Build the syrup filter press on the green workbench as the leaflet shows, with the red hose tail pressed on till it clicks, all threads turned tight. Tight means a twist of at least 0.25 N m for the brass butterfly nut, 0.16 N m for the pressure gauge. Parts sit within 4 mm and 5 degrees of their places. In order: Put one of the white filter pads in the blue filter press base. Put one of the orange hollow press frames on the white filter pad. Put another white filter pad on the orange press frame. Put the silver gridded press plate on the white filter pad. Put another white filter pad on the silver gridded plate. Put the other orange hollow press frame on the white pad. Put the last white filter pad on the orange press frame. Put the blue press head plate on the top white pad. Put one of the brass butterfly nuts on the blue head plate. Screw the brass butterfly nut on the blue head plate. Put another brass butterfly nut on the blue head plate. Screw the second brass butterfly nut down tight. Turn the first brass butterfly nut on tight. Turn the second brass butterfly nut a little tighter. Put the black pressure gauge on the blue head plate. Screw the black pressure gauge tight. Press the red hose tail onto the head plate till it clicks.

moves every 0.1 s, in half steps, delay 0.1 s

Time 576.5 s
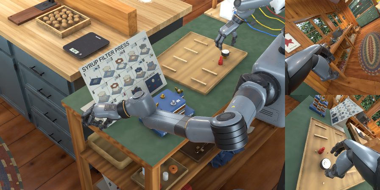C540 R610803704500600500406500467059t517509623i527584625m506584624r487540567e684708655 L455756511455589504589545493040t517482624i526425625m506425624r487460566e560703439

R499538493
R499532493
R501524494
R501512494
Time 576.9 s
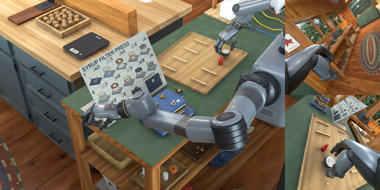C540 R610810703500600500406500467059t517509623i527584625m506584624r487540567e682711657 L455756511455589504589545492040t517482624i526425625m506425624r487460566e560703439

hold
hold
Rt500504501i500497500m500497500
Rt500510501i499492500m500492500
Rt500513500i499488500m500488500
